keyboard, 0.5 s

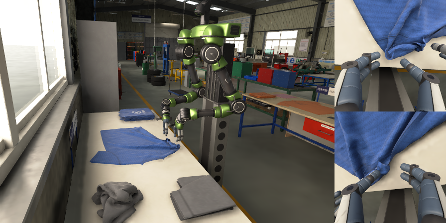R 9 666 1651, 2 99 -17, -9 17 98, 44, tips 0 -31 146, 12 30 146, -12 30 147. L 91 645 1520, -6 99 16, -38 -17 91, 44, tips 0 31 145, 12 -30 147, -12 -30 147. Base. Camera 746, 1 28 96, 100 -3 0

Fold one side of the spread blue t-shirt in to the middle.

R> a34 r32 w33 i3 e10 L> d9 r25 s23 k3 q9 l2
